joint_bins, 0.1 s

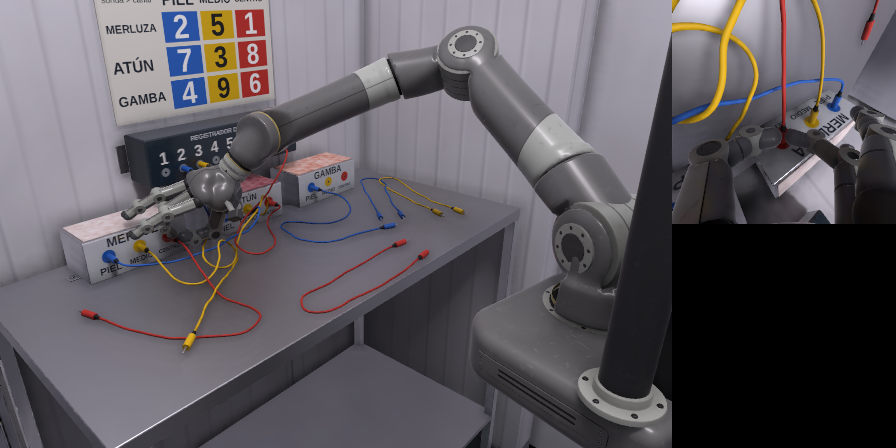R joints 16 55 60 87 -40 29 -58, 713 399 50, 30 62 -72, -13 78 62, 4, tips 0 -15 159, 30 95 176, 0 12 161, -30 95 177. Torso joints 680. Base. Camera -265 682 475, 76 -52 -39, -58 -82 -2

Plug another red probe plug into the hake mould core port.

128 128 128 128 128 128 128 0 128 128 128 128 128 128 128 128 128 128 128 128 128 128 128 128
